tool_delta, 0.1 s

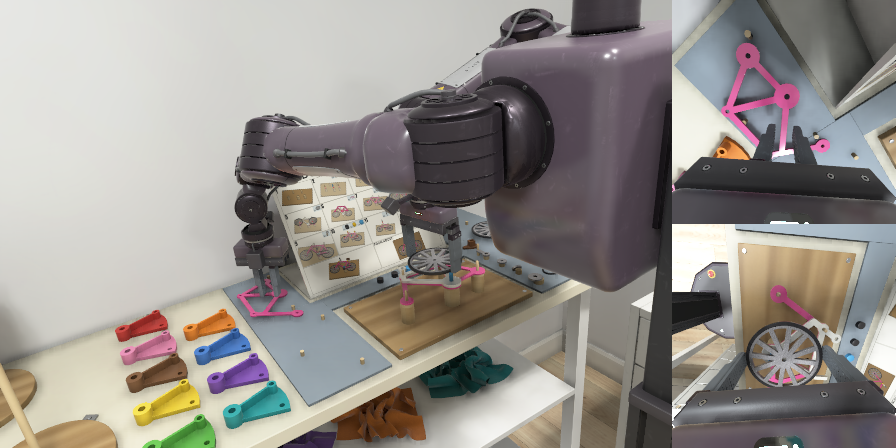R 136 456 893, 4 100 2, -62 1 79, 107. L -220 530 972, 0 100 0, 97 0 -23, 24. Base. Camera 1376, -5 37 93, 99 13 0

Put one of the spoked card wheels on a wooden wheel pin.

R552499503499502500490 L500500500
